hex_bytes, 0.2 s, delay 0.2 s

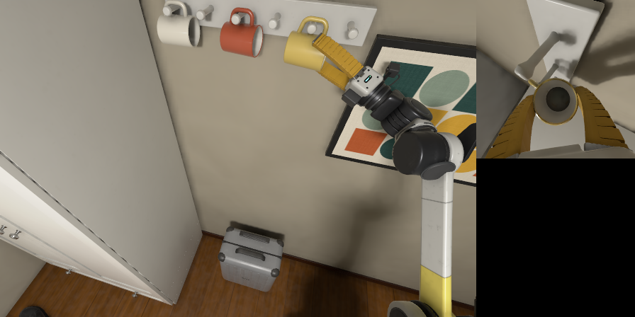R 192 291 581, -70 -25 67, 24 80 55, 76. Camera 2002, 1 77 63, 100 -1 0

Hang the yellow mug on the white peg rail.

81D82F8208008008006DF
